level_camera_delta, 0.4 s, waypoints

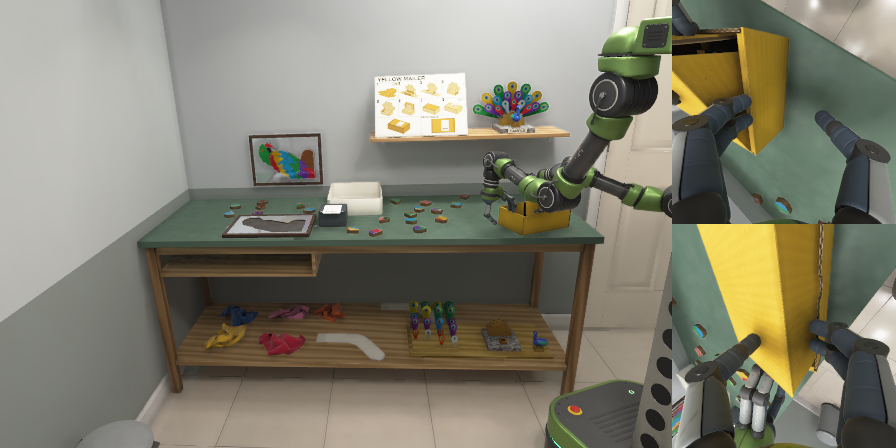R 768 587 1811, -14 90 41, 28 43 -86, 53, tips 0 -35 145, 12 35 146, -12 36 146. L 650 632 1821, 49 86 17, -82 51 -24, 70, tips 0 44 145, 12 -43 147, -12 -43 146. Base. Camera 703, -1 33 94, 100 4 0

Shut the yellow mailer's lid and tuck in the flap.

R506511482480500493505t500496500i500500501m500500501 L501504498499500502485t500500500i500509499m500504501
